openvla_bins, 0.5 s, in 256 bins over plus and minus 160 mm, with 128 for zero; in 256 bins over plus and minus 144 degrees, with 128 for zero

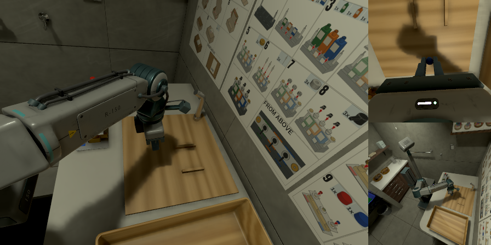R -90 64 555, -5 67 74, 24 72 -65, 18. Base. Camera 1432, 19 -69 -70

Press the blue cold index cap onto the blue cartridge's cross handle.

38 78 118 128 127 127 22 128 128 128
